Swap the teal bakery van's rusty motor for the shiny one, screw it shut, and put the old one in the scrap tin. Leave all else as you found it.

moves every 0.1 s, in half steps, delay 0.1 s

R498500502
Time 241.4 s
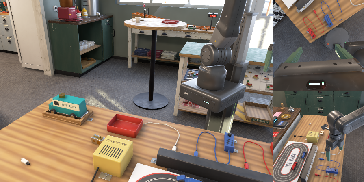C525 R625562418500600500435500576110e614470503

B502496500
B509485500
R496498503 B517471500
B523460500
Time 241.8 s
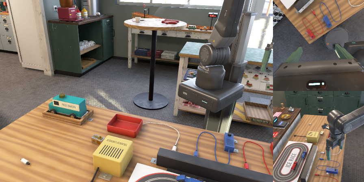C525 R621562419499600500435499576110e611470504

B526455500
B525455500
B522461499
B516472499
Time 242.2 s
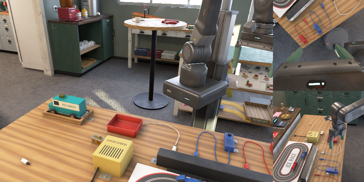C525 R599562427500600500435500576110e591470512

B508486500
hold
hold
hold
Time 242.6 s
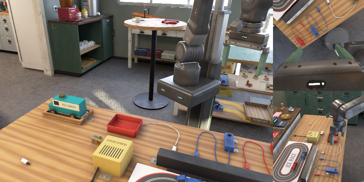C525 R593562429500600500435500576110e582470515

hold
hold
hold
hold
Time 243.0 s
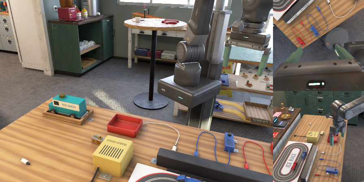C525 R593562429500600500435500576110e583470514

R479498506500508500460
R457498509500518500460
R428500510500530500460
R406500509502540500500
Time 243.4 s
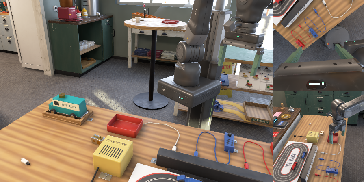C525 R587562430500600500442500582108e581469515

R388500509500550500460
R376502509498560502468
R369502515498564502500
R369504518496564502500
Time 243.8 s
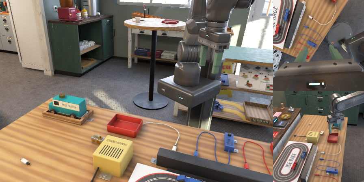C525 R562562431500600500480500598070e576469516

R370506527494566501500
R373506533492568501500
R374508539490570501500
R374510543490572503500
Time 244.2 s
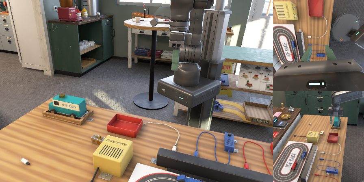C525 R533563437500600495530505595044e570469517

R376514545490572503500
R376516545488572503500
R376518545488572503500
R376520544490572503500
